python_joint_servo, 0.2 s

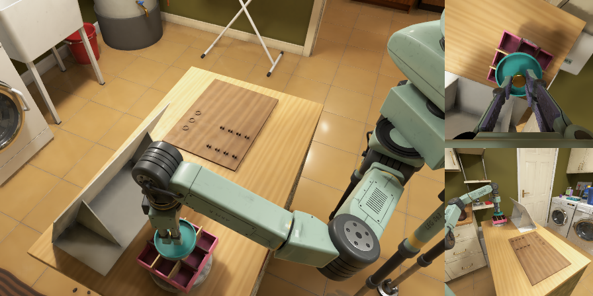R joints -41 105 75 75 78 108 163, 798 13 171, 0 0 -100, 37 93 0, 25. Torso joints 598. Base. Camera 792 363 861, -19 -62 -76, -96 29 0
arm.servo_j([-0.709, 1.840, 1.314, 1.316, 1.366, 1.877, 2.844])
arm.gripper.move(0.025)
torso.move(0.598)
base.move(0.000, 0.000, 0.000)

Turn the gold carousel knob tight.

arm.servo_j([-0.708, 1.841, 1.315, 1.317, 1.365, 1.877, 2.842])
arm.gripper.move(0.040)
